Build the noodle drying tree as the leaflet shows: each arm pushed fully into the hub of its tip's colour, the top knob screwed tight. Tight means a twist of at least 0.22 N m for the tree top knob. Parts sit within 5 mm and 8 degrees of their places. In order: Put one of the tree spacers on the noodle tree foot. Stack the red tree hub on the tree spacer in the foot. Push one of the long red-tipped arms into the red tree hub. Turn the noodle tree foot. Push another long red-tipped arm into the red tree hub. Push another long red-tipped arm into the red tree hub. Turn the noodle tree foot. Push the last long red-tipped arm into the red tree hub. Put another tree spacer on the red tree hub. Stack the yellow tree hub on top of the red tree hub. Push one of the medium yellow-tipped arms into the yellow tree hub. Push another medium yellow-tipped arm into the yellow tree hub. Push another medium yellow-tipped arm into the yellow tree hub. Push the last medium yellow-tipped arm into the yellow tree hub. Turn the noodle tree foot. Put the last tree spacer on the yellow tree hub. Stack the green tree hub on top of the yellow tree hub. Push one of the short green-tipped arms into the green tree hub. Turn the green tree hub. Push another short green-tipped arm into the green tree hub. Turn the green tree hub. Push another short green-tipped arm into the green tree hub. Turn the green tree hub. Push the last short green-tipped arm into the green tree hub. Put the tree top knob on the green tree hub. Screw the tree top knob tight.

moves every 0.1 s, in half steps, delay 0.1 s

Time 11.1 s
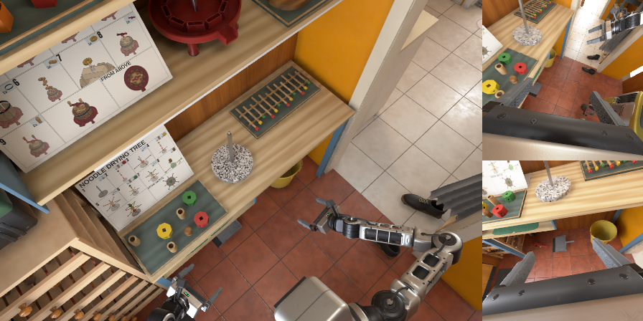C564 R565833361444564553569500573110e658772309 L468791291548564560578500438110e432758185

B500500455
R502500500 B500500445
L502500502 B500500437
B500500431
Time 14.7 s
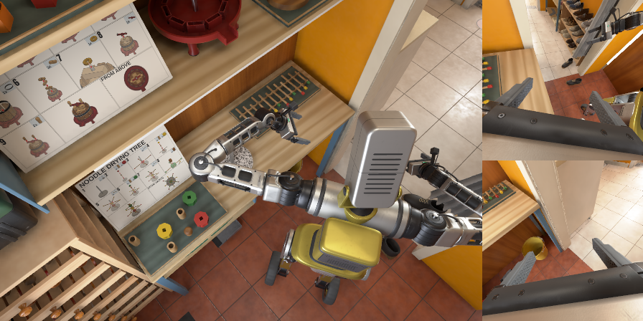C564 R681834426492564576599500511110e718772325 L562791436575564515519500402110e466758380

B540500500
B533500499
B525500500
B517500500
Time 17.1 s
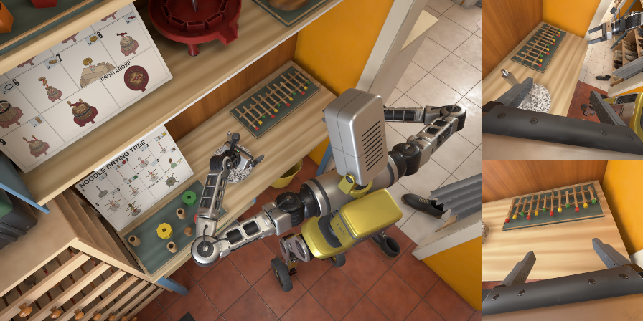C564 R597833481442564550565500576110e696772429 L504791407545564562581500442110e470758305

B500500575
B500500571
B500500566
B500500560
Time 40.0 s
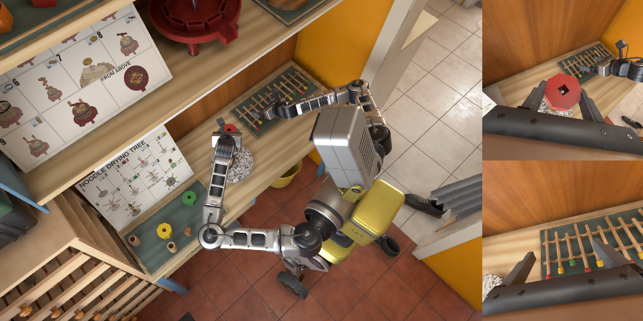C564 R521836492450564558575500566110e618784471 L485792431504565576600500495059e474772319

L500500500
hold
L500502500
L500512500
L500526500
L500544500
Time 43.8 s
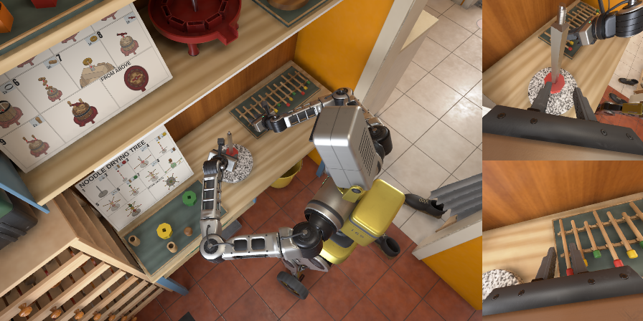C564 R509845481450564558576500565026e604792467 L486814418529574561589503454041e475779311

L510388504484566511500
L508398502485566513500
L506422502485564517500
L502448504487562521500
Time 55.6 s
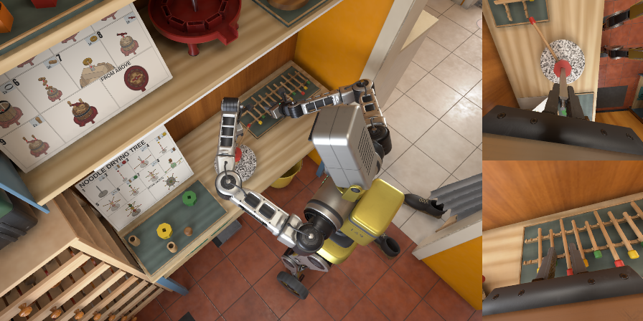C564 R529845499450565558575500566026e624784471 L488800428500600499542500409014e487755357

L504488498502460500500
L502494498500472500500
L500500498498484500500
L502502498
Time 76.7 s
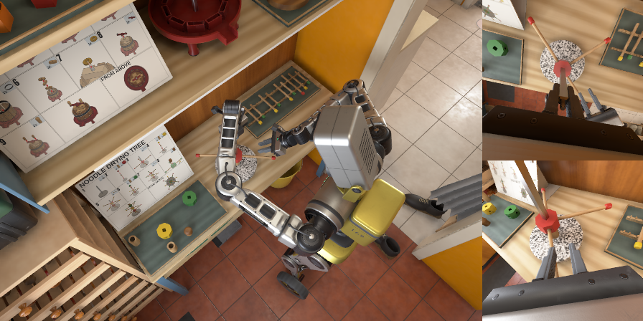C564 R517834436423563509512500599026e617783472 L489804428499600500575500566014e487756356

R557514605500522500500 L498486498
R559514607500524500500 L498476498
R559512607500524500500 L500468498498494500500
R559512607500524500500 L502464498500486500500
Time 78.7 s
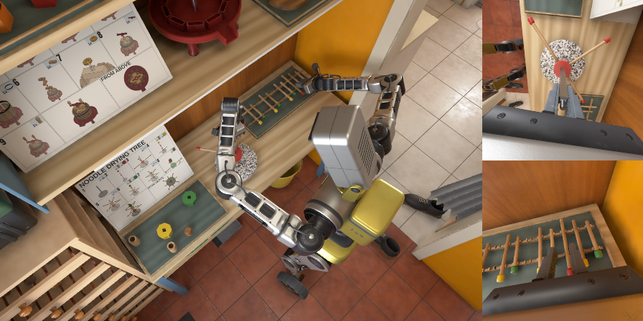C564 R570846534449564557575501566026e648772467 L489801428500600500443500582014e487753356

L502500498500488500500
L502502498
L502500498
L502500498500500500500
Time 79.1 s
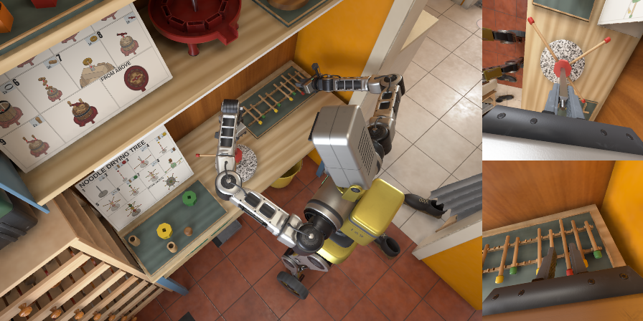C564 R570846535450564558576500565026e648772467 L489803428500600500433500574014e487754356

L500500498
hold
hold
R494510506 L498502496
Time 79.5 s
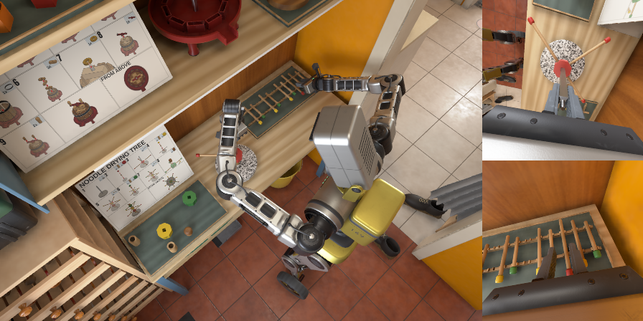C564 R570846535450564558576500565026e648772467 L489804428499600499433500574014e488754357

R487522515 L498504496
R477536525 L496506496
R472548533 L496508496
R470548533
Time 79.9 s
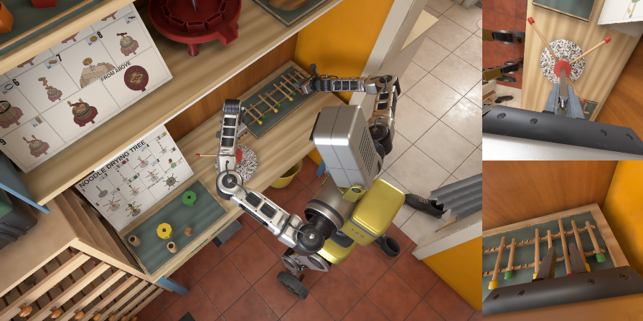C564 R567852539449564558576500566026e639778470 L489804428499600499433500574014e488754357

R473542529
R481528523500500500500
R487516515
R494506506
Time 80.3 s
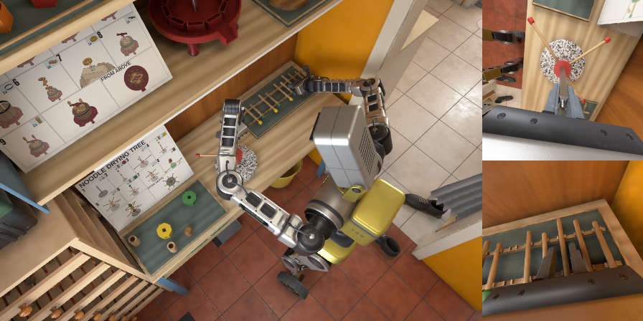C564 R562860544449564558575500566026e631782471 L489804428499600500433500574014e488754357

hold
hold
hold
hold
R500500500500500500474
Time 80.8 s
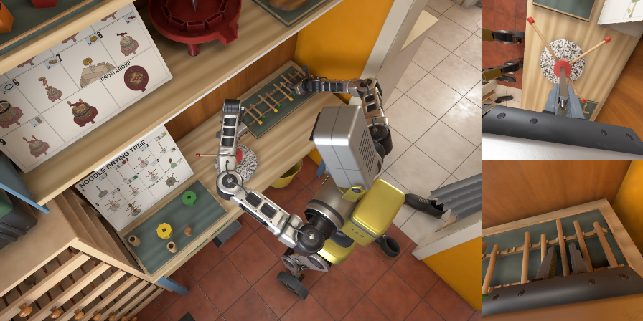C564 R561861545449564558575500566026e629782471 L489804428499600500433500574014e488754357

hold
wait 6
R496500500
hold
hold
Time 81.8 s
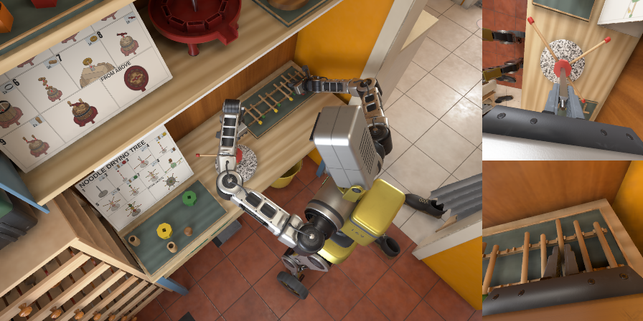C564 R561861545449564558575500566009e629782471 L489804428499600500433500575014e488754357

R496488498
R496476494
R491466478500496500500
R488464461500492498500
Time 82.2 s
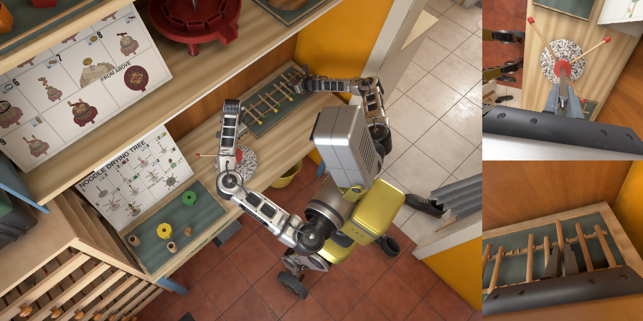C564 R561857544449564558575500566009e630781471 L489804428499600500433500575014e488754357

R479468433500486500500
R470476407500482500500
R463484392500478500500
R461488386500476500500
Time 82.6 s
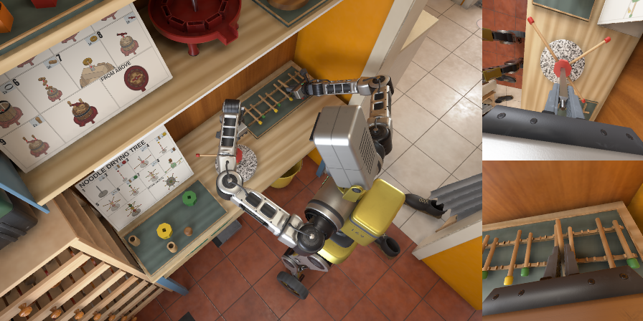C564 R555851524442564550566500575009e641776470 L489804428500600500433500575014e488755357

R460490382498476500500
R460490382498478500500
R460490382500478500500
R462490382500476500500
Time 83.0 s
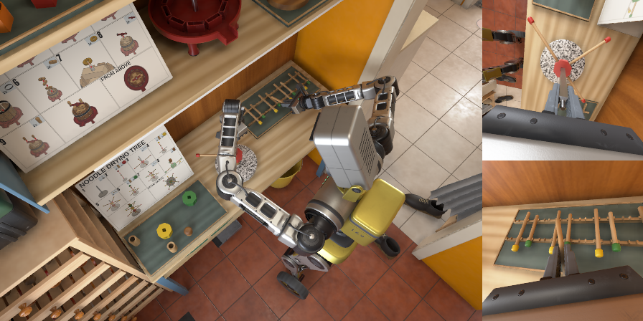C564 R547849501435564541554500584009e644776469 L489804428500600500433500575014e488755357

R462492382500476500500
R460490382500476502500
R460490380498476500500e476508507
R460490380498476500500
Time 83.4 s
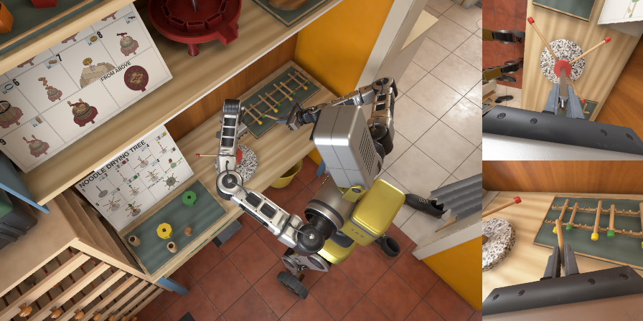C564 R538846472428564527536500593009e641779469 L489804428500600500433500575014e488755357

R462490382500476500500
R464492380500478500500
R462490382500478500500
R461490386500476500500
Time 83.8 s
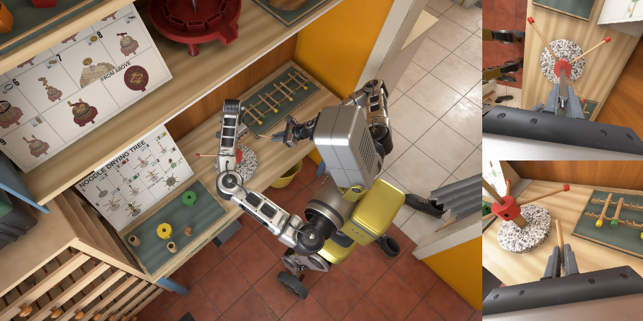C564 R531844446425564514519500598009e632784470 L489804428500600500433500575014e488754357

R459492400500480500500
R456494418500484500500
R453494446498488500500
R455496472
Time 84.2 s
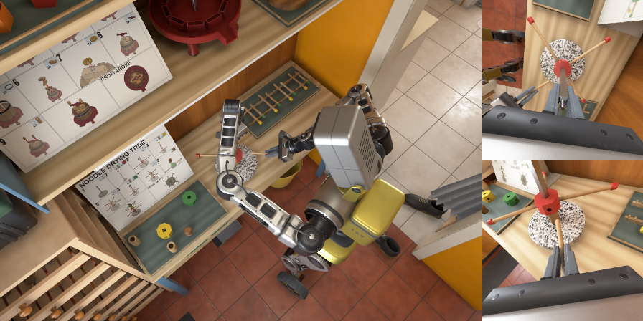C564 R523843428423564505507500600009e621789469 L489804428500600500433500575014e488754357

R465498490500498500500
R480500497
R490500500
R494500500
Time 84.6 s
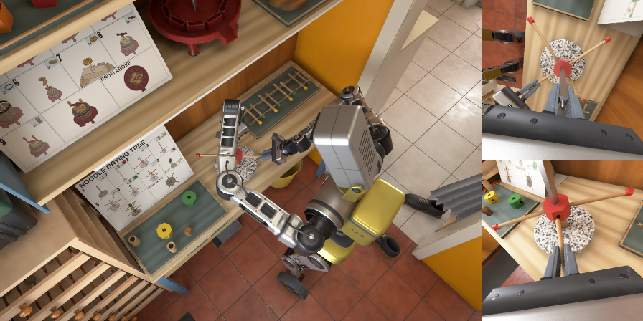C564 R516842426423564504505500600009e613791469 L489804428500600500433500575014e487754357

hold
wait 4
R498500502
R494502504
R492502504
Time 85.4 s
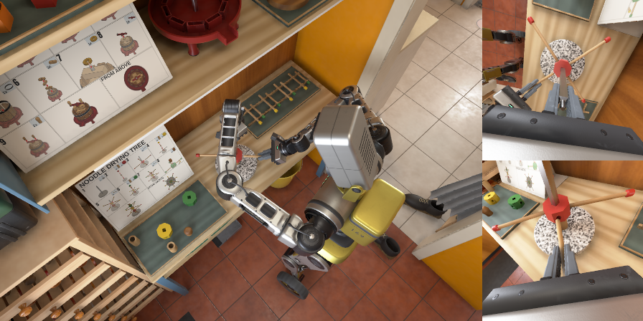C564 R516842427423564504506500600009e612791469 L489804428500600500433500574014e487755357

R490502502
R488500501
R488500501
R488500501
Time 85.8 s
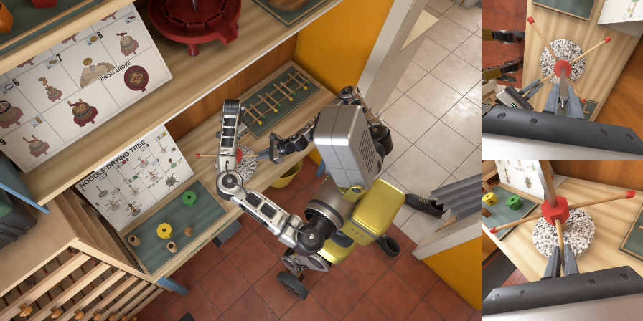C564 R514843427423564504506500600009e611791469 L489804428500600500433500574014e487755357

R488500499
R488500499
R488500501
R488500501
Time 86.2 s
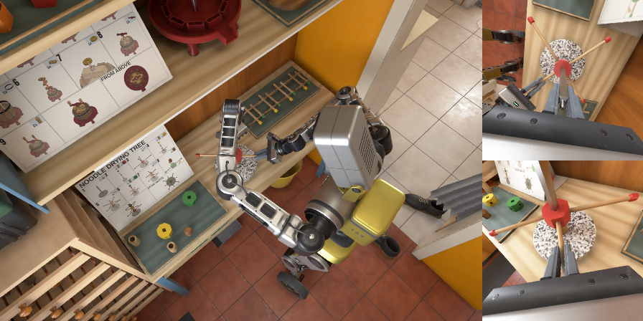C564 R511843427423564504506501600009e609791468 L489804428500600500433500574014e487755357

R488500501
R488500501
R492500500
R492500500
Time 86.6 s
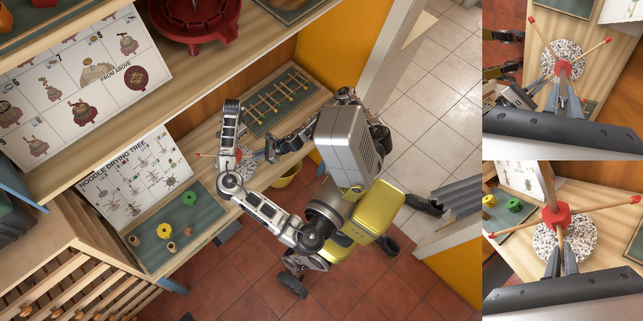C564 R509843427423564504506501600009e607791468 L489804428500600500433500574014e487755357

hold
hold
R498500500
hold
hold
L498508496
R500500500
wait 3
R500500500500500500517
hold
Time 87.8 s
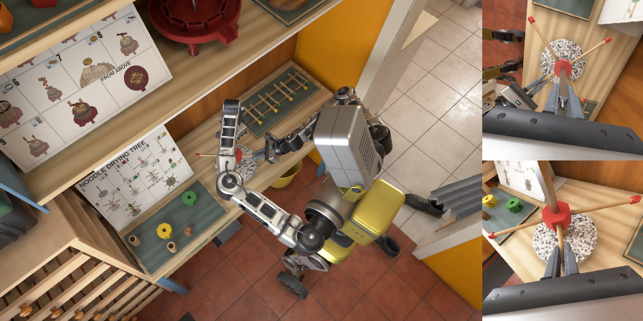C564 R509843427423564504505500600009e607791468 L489804428500600500433500574014e487755357

hold
hold
L498522496500500500528
R500494500
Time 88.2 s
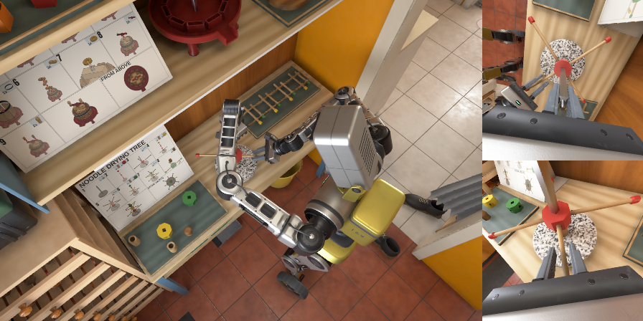C564 R509843427423564504505501600026e607791468 L489804428500600500433500574016e487755356

R500484500
R508470508500502500500
R519460519500506500500
R524462545500516500500
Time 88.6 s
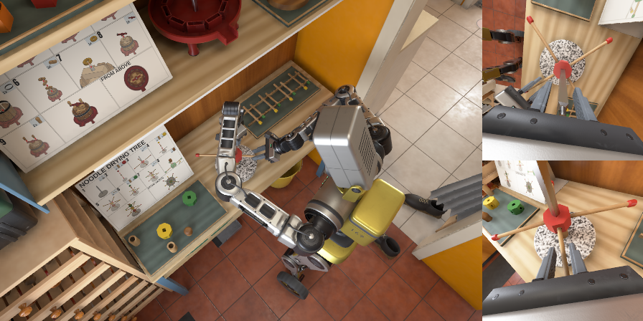C564 R511838429423564505507500600026e609788470 L489806428500600500433500574042e487756356

R523472571500524500500 L500498500
R522488595500532500500 L500482500
R519500613500540500500 L500464500
R520506623500542500500 L502444500
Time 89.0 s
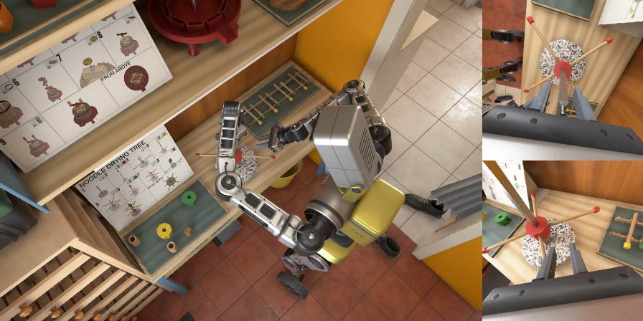C564 R515833443425564517523501597026e616784471 L489805428500600500433500574042e487755356

R522506623500542500500 L500428500
R524506623500542498500 L498428496
R522506621502542498500 L496442490498500502500
R519506613502540500500 L485470473494502506500
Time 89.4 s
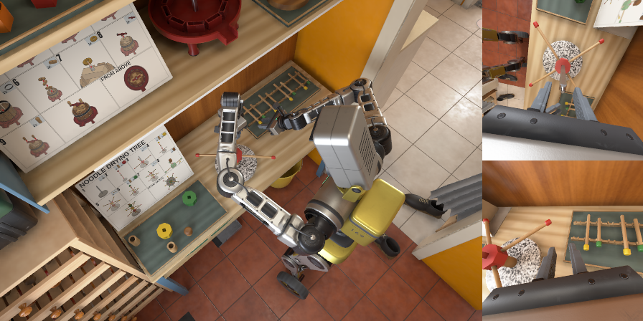C564 R519834470435565540552501585026e621783472 L489791428500600500433500574042e489748357

R519506601500536500500 L472500453492504508500
R515504573500526500500 L459528432489506513500
R508502544500516500500 L450548414485508517500
R505502524500508500500 L446558406483508519500
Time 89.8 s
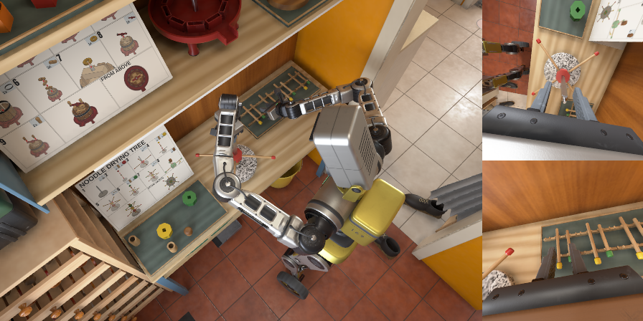C564 R523836491447565555572500569026e621783472 L483789418493600494435500576042e485746350

R503500512502504500500 L446560404483508521500
L445558402485508521500
R500500500500502500500 L445556402485508521500
R500500500 L444558405485508521500
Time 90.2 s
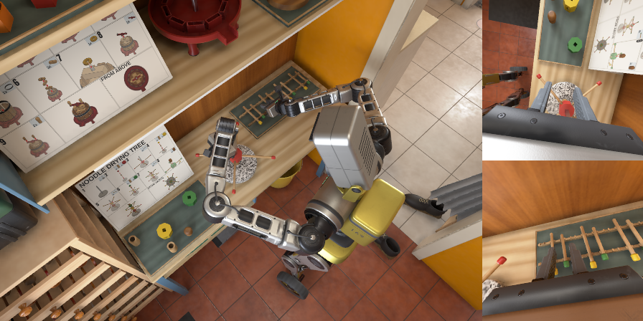C564 R524836495450564558575500566026e621783472 L472802397477596484440499580042e477750334

L444558407485508521500
L446556404485508521500
L446556404485508521500
L446556406485508523500
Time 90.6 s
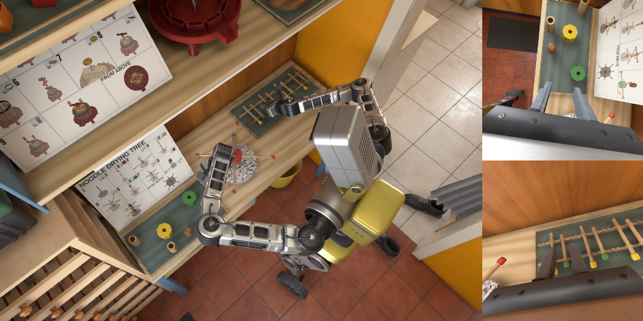C564 R524836495450564558576500565026e621783472 L459815376461589475445500584042e474755318

L444556407487508523514e501516436
L446556406487508523500e503514440
L446554406487508523500
L446556410489508521500
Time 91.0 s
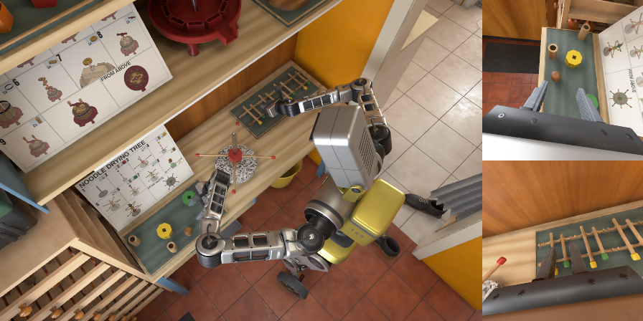C564 R524836495450564558576500565026e621782472 L447827355445578469451500587056e474759304

L446556414489506521500
L451550428491506516500
L457546446494504510500
L468534467498502506500
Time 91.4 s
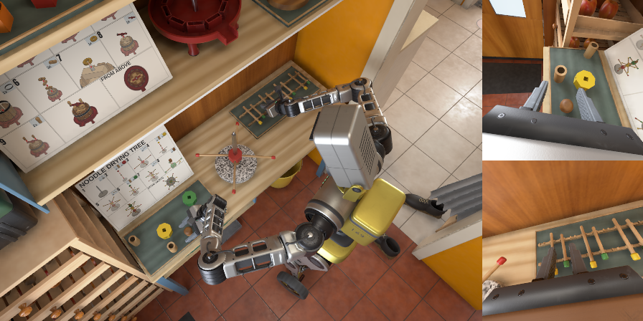C564 R524836495450564558576500565026e621782472 L436839336433567467455500590056e476765294

L481522485
L490512494
L496506498
L498502500
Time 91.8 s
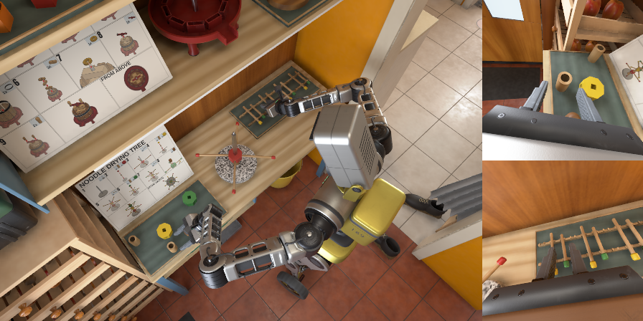C564 R524836495450564558576500565026e621782472 L431845332431565467456500590056e477767292

hold
hold
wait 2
L492506496
L482514495
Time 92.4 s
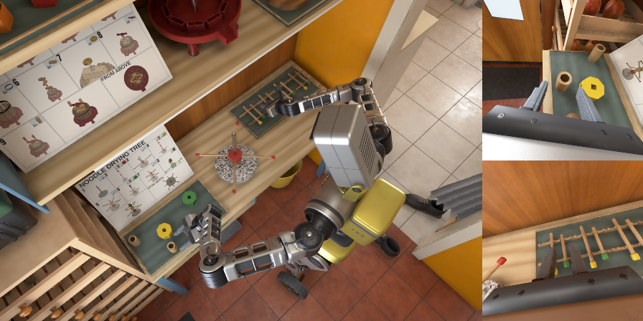C564 R524836495450564558576500565026e621782472 L431845332431565467456500590056e477767292

L472524491
L465532488
L467532487
L473528489
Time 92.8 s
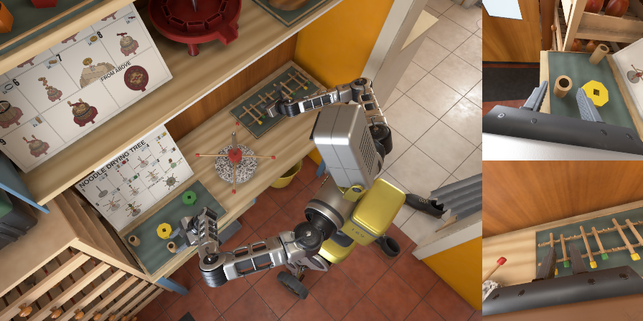C564 R524836495450564558576500565026e621782472 L424851329431565466456500590056e476770294

L482520491500500502500
L490514494
hold
hold
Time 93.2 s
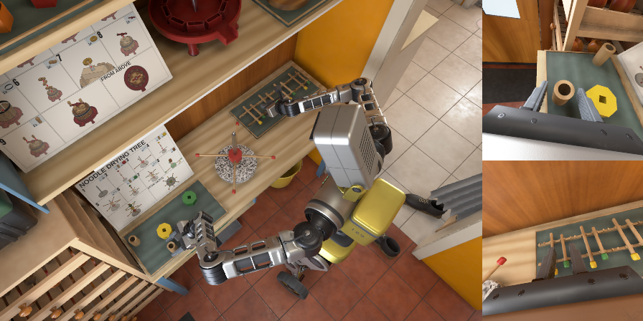C564 R524836495450564558576500565026e621782472 L421855328431564466456500590056e476772295

L500500500500500500460
L500500500500500500460
L500500500500500500460
hold
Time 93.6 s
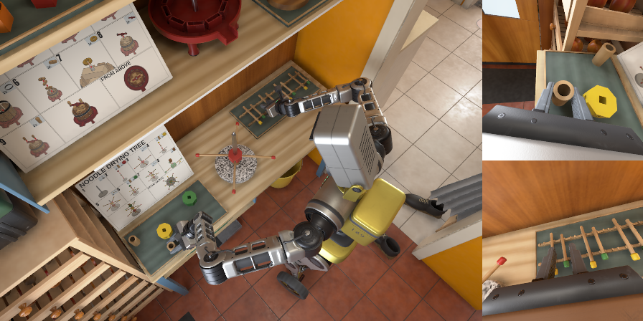C564 R524836495450564558576500565026e621782472 L421855328431564466456500590032e476772295

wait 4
L500488500
L502472500
L504450506500504500500
L507430512500510498500e505464472
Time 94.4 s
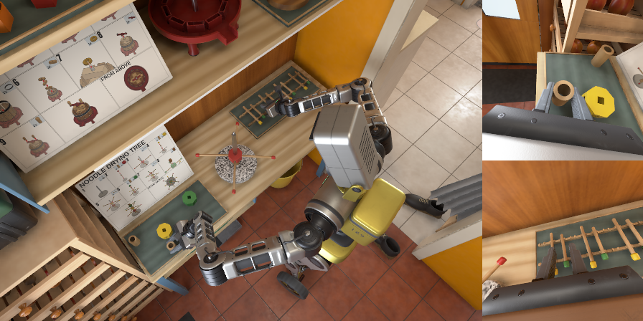C564 R524836495450564558576500565026e621782472 L421851328431564467457500590032e477769292

L513410523500518498500e508456464
L522398535500526498500
L528392545500534498500
L532390551500540498500
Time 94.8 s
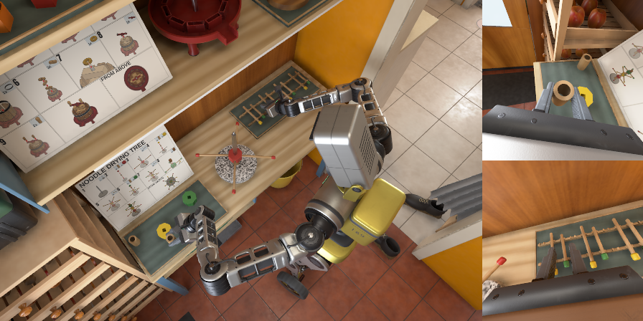C564 R524836495450564558576500565026e621782472 L424834333428565476469500595032e479762285

L535390554500542496500
L537394558500542494500
L541402562497546488500e515470477
L547412566495550484500
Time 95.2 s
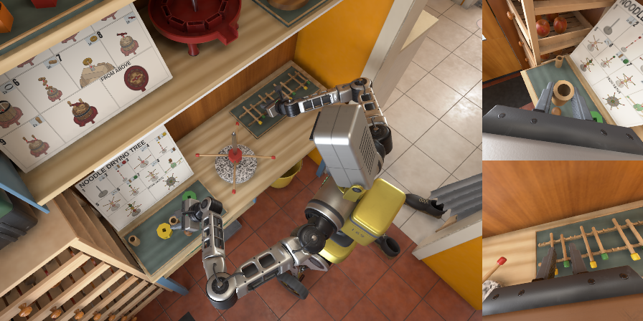C564 R524836495450564558576500565026e621782472 L432810345426567499499501600032e484756276

L551420570493554478500
L555426572491556474500
L555430572491558476500
L557434571493558482500
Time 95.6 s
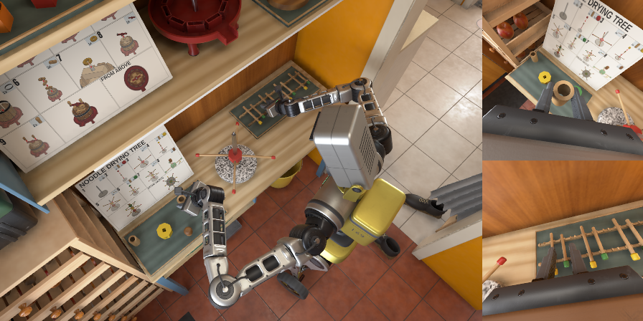C564 R524836495450564558576500565026e621782472 L444789361445580525544502590032e484748277

L557440571502558490500e495470524
L555446574508558498500
L553454574516556507500
L555460574523556513500
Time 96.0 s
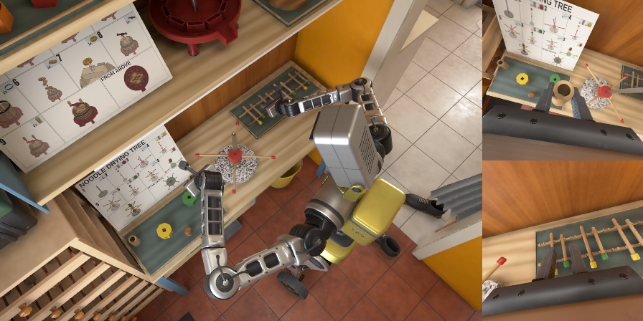C564 R524836495450564558576500565026e621782472 L456776378465581546578498563032e483744281

L555468574525558513500
L557478573523560511500
L559496573518560507500
L561516571514560505500e484508537
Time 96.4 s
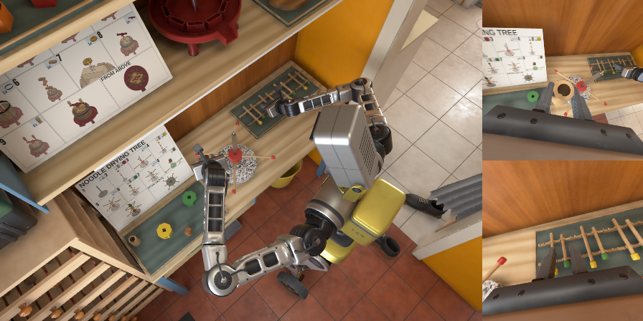C564 R524836495450564558576500565026e621782472 L467771392481570568596499528032e482745283

L561532567510558502500
L555538560506552500500
L540532542504540500500
L525520525502526500500
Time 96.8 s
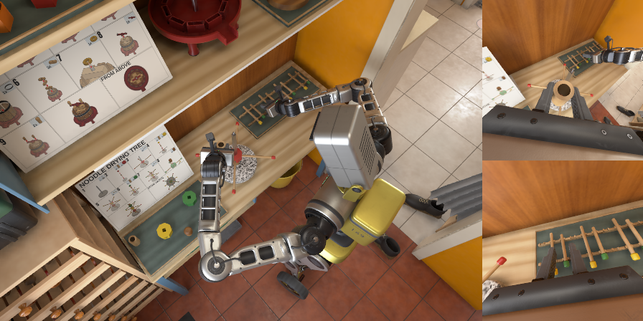C564 R524836495450564558576500565026e621782472 L480776407511565575599500486032e477748293

L515510513502514500500
L506506506
L502504502500502500500
hold
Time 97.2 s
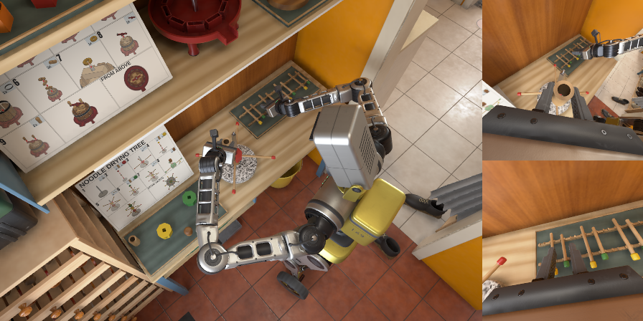C564 R524836495450564558576500565026e621782472 L484779410521564574596500473032e476750298

hold
hold
hold
L505500516
L512500534
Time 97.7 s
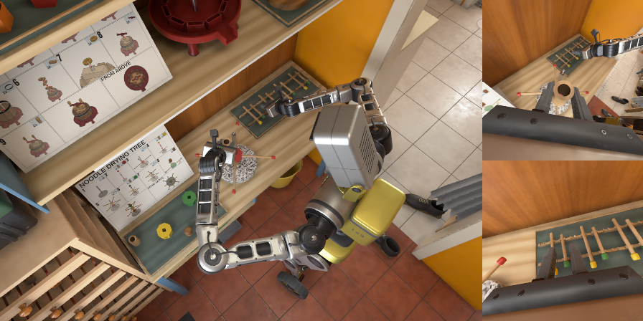C564 R524836495450564558576500565026e621782472 L484779411521564574596500473032e476750298

L517502555
L519502569
L519500567
L517500555500500502500e503484556
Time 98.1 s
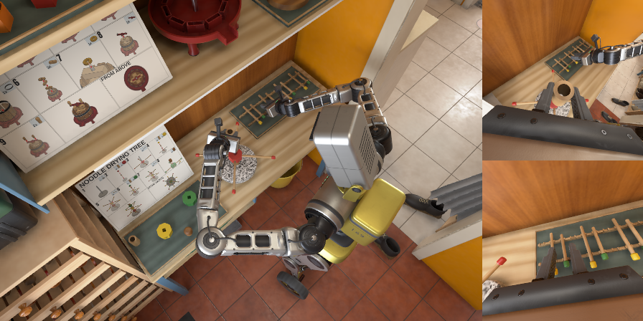C564 R524836495450564558576500565026e621782472 L488780423521564574596500472032e474749309

L512504535
L507510520
L502516508
L500522502
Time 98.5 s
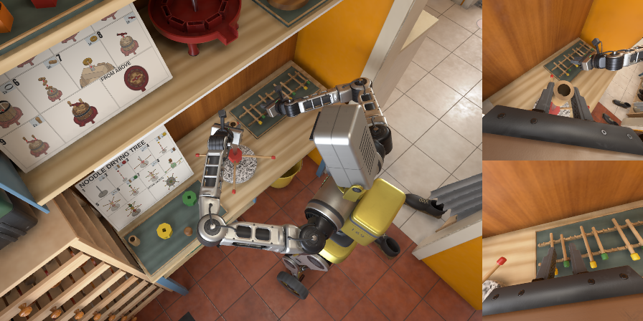C564 R524836495450564558576500565026e621782472 L490782431521564574596500472032e475747318

L500524500
L500524500
L500518498
L500512498
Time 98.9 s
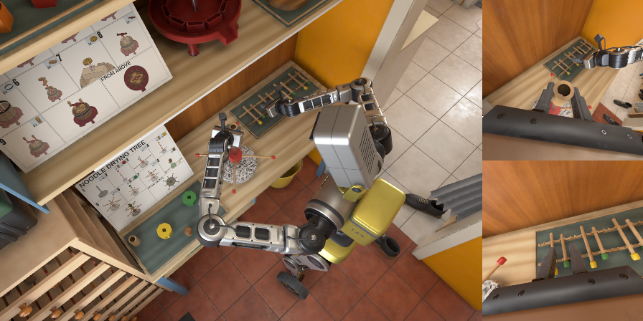C564 R524836495450564558576500565026e621782472 L490786431521564574596500472032e474749318

L500506500
hold
hold
hold
L500512500
